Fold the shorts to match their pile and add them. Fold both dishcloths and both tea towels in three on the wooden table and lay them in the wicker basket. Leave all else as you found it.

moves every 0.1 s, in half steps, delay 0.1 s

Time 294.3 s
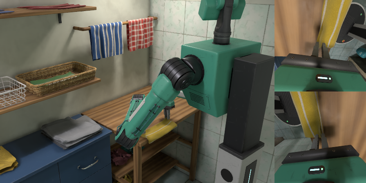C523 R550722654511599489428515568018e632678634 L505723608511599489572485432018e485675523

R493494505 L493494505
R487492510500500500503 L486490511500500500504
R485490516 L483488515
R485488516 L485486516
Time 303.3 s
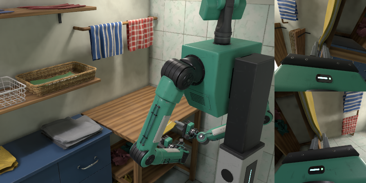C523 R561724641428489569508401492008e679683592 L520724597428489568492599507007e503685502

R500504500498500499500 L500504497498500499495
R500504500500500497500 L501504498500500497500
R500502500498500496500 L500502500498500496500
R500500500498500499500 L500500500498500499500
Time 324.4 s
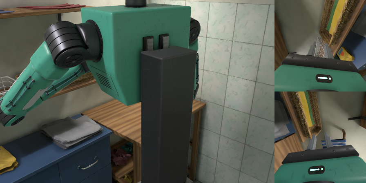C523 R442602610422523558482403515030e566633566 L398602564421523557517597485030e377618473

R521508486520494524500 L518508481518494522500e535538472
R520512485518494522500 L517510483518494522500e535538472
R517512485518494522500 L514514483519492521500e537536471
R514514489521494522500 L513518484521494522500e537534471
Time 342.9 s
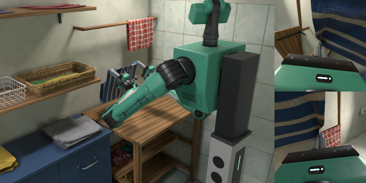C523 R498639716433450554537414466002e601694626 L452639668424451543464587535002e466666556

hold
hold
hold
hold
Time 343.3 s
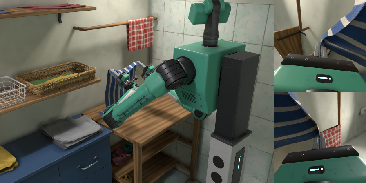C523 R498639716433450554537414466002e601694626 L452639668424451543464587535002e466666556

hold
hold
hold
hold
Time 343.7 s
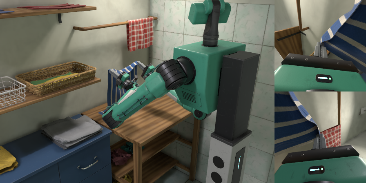C523 R498639716433450554537414466002e601694626 L452639668424451543464587535002e466666556

hold
hold
hold
hold
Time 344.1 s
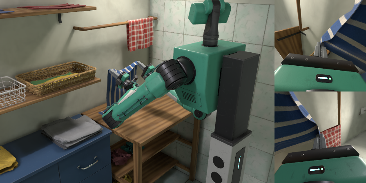C523 R498639716433450554537414466002e601694626 L452639668424451543464587535002e466666556

hold
hold
hold
hold
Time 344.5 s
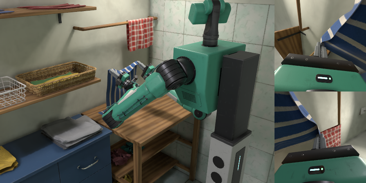C523 R498639716433450554537414466002e601694626 L452639668424451543464587535002e466666556

hold
hold
hold
hold
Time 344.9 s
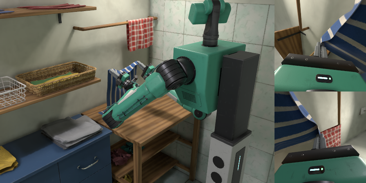C523 R498639716433450554537414466002e601694626 L452639668424451543464587535002e466666556

hold
hold
hold
hold
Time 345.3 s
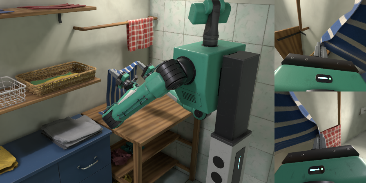C523 R498639716433450554537414466002e601694626 L452639668424451543464587535002e466666556

hold
hold
R503496500 L501496498
R503488500e499488504 L501488498e500488503
R501476498e499476504 L503476500e500476503
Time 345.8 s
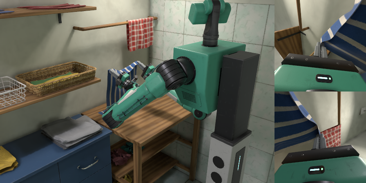C523 R498639716433450554537414466002e601693627 L452639668424451543464587535002e466665556

R501466498e497466503 L504466498e500466503
R504458498e497460503 L504458498e500462503
R504448498e496458505 L501448498e500458503
R501448498e497458507 L501448498e500458503
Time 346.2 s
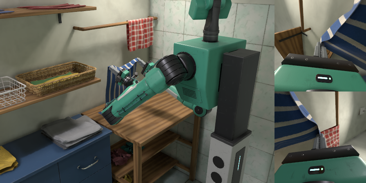C523 R498631716433450554537414466002e601685627 L452630668424451543464587535002e466657556

R501454498e496458505 L501454498e500460503
R503458500e497458503 L501458498e500460503
R503458500e497458503 L503458500e500458503
R501460498e497458500 L504460498e500460503
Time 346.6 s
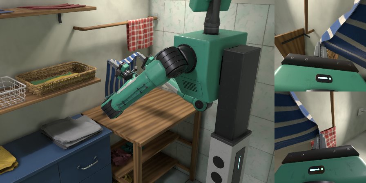C523 R498621716433450554537414466002e601676628 L452621668424451543464587535002e466648556

R503458497e497458500 L503458497e500460503
R504458498e497458503 L501458498e500460503
R503460500e497458503 L501458498e500460503
R501458498e496458502 L503458500e500460503
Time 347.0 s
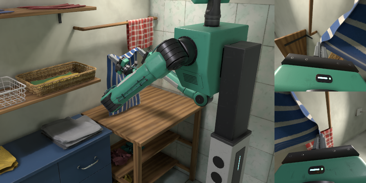C523 R498612716433450554537414466002e601667627 L452612668424451543464587535002e466639556

R501456498e496458502 L503458500e500460503
R501456498498500499500e497458503 L504458498e500460503
R504460498e497458503 L503458497e500460503
R504458498e497458503 L501458498e500460503
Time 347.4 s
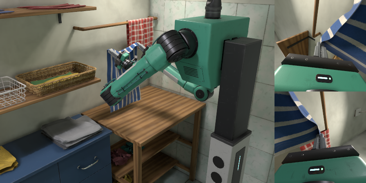C523 R498603716432451555536413466002e601658627 L452603668424451543464587535002e466630556

R503458500e497458503 L503458500e500460503
R501458498e496458502 L503460500e500460503
R503460500e496458502 L501458498e500460503
R504462498e497458500 L503462497e502460501
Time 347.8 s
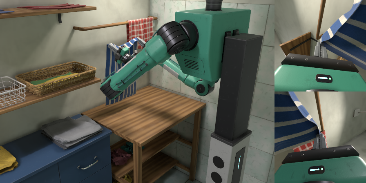C523 R498594716432451555536413466002e601649627 L452594668424451543464587535002e466622556

R503470497e498458499 L504470498e503462503
R503482497e497472500 L504482498e503476503
hold
hold
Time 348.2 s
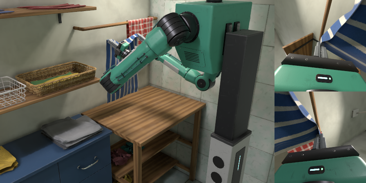C523 R498589716432451555536413466002e601643626 L452589668424451543464587535002e466616556

hold
hold
hold
hold
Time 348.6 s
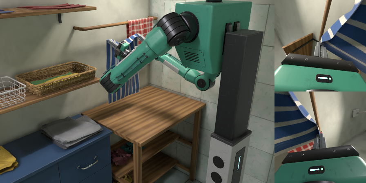C523 R498589716432451555536413466002e601644627 L452589668424451543464587535002e466616556

B496500499
R503498500 B485501498
B470502496
B457503493
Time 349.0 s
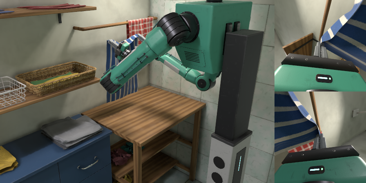C523 R500590715432451555536413466002e606644621 L454590666424451544464587534002e470616551

B449503492
B445503492
B448503492
B456503493
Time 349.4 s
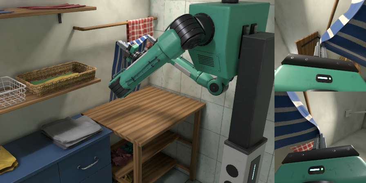C523 R520588696434450556535413465002e621644602 L473588649426451545465586536002e484616536

B467502495
B482501497
hold
hold
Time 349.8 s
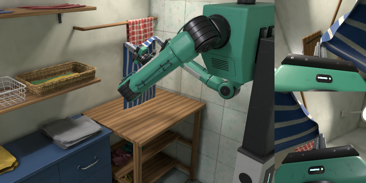C523 R528589688435450557535413465002e627643595 L481589641426451546465586536002e489616530

hold
hold
L509492489
hold
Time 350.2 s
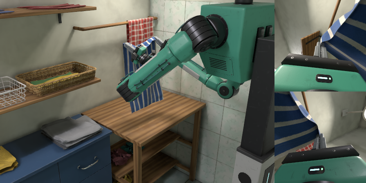C523 R527589689435451557535413465002e627644595 L479589643426451546465587536002e489616530

hold
hold
hold
hold
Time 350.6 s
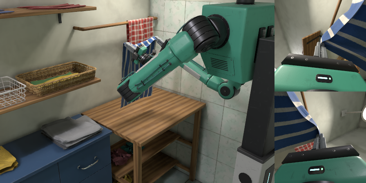C523 R528589689435451557535413465002e627644595 L480589642426451546465587536002e489616530

hold
hold
hold
hold
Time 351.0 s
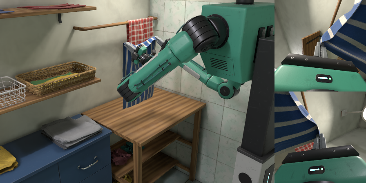C523 R528589689435451557535413465002e627644595 L480589642426451546465587536002e489616530

hold
hold
hold
hold
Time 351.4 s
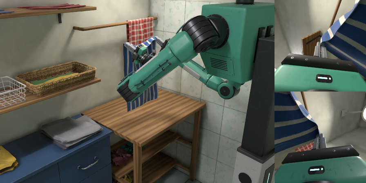C523 R528589689435451557535413465002e627644595 L480589642426451546465587536002e489616530

hold
hold
hold
hold
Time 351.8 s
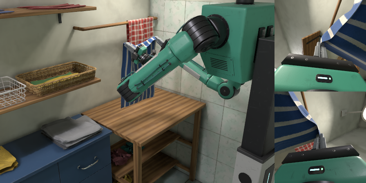C523 R528589689435451557535413465002e627644595 L480589642426451546465587536002e489616530

hold
hold
hold
hold
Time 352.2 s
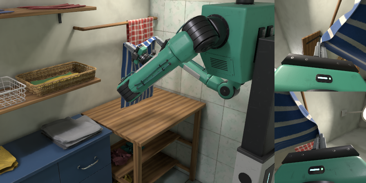C523 R528589689435451557535413465002e627644595 L480589642426451546465587536002e489616530

hold
hold
hold
hold
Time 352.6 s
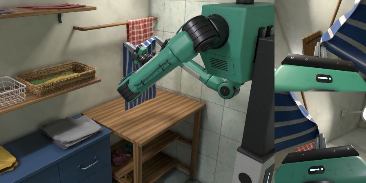C523 R528589689435451557535413465002e627644595 L480589642426451546465587536002e489616530

hold
hold
hold
hold
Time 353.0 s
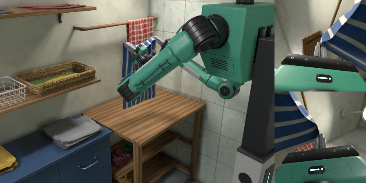C523 R528589689435451557535413465002e627644595 L480589642426451546465587536002e489616530

hold
hold
hold
hold
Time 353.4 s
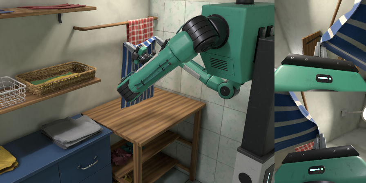C523 R528589689435451557535413465002e627644595 L480589642426451546465587536002e489616530

hold
hold
hold
hold
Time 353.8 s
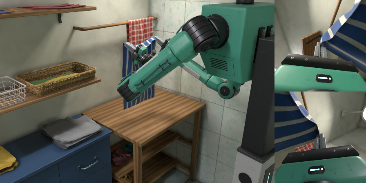C523 R528589689435451557535413465002e627644595 L480589642426451546465587536002e489616530

hold
hold
hold
hold
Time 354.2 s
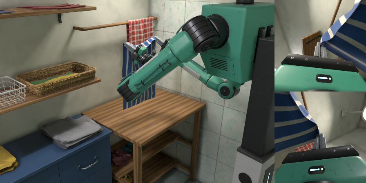C523 R528589689435451557535413465002e627644595 L480589642426451546465587536002e489616530

hold
hold
hold
hold
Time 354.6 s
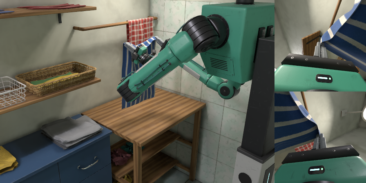C523 R528589689435451557535413465002e627644595 L480589642426451546465587536002e489616530

hold
hold
hold
hold
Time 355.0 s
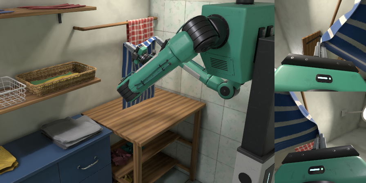C523 R528589689435451557535413465002e627644595 L480589642426451546465587536002e489616530

hold
hold
hold
hold
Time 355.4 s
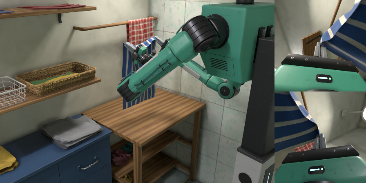C523 R528589689435451557535413465002e627644595 L480589642426451546465587536002e489616530

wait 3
R518500487495500493500 L521500484494500495500
R536504475489498488500 L539504467489498488500
R546504468486496486500 L548504459486498486500
R546502468486498486500 L547504461486498486500
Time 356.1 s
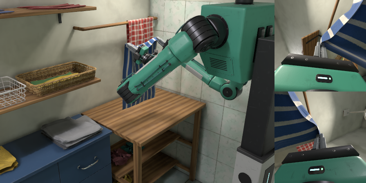C523 R532590686431458559530409470002e638646595 L485590638423458548470590531002e490619526

R542506470487498487500 L543506466486496486500e510514490
R537510471487498487500 L540508466486496486500
R537508471486498486500 L540508466487498484500
R539508470486498486500 L542508464489498486500
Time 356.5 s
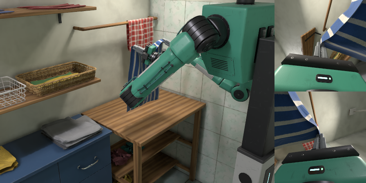C523 R541592679427472562520404480002e651647597 L494592630418473551480596519002e494623523

R540508466489496486500 L543508466487498487500
R540508466489496486500 L543508466486498486500
R539508467484498485500 L542508464484498485500e517514501
R539508467483500483500 L542508464485498483500e519512502
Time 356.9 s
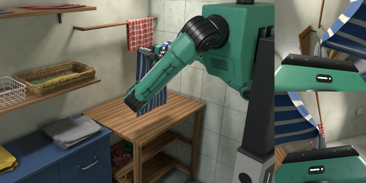C523 R550594672423487563510401491002e664647599 L503594623415487552491599509002e498627522

R542510464484500482500 L543510463485500483500e527518501
R543510463485500483500 L543512463484500482500e544530497
R543510463485500483500 L543510463483500483500e559540494
R543512463484500482500 L543512463485500483500e570542493
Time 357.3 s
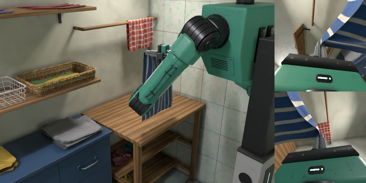C523 R559596664423504563497400503002e673645600 L512596615415505552504600496002e507633521

R540514466484500482500e523496500 L540514466485498483500e573542492
R536516468484500482500 L536514468483498483500e577538493
R532516470484500482500 L532516470484500482500e579534492
R528518471484500485500 L528520471485500483500e577530490
